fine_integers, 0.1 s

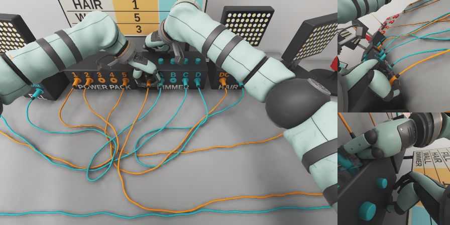R 754 34 888, 56 -14 -82, 26 97 1, 11, tips 16 23 91, 14 56 92, 5 36 62. L 639 65 834, 2 0 -100, -4 100 0, 1, tips 18 -30 89, 16 -48 91, 6 -38 52. Base. Head 0 34. Camera 243 0 1204, 61 0 -79, 0 -100 0
75396,3371,88754,3317,25091,-950,1100,1619,2258,9077,1442,5600,9226,525,3636,6198,63880,6454,83437,-636,31186,-20,93,1787,-2971,8886,1650,-4842,9068,575,-3806,5243,0,0,0,-18,5922

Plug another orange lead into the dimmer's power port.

75429,3316,88893,3313,25073,-938,1468,1754,1966,9148,1440,5670,9218,523,3639,6212,63930,6463,83320,-645,31232,-5,241,1787,-2771,8886,1520,-4781,9033,579,-3813,5240,-1,-1,-1,-47,5895
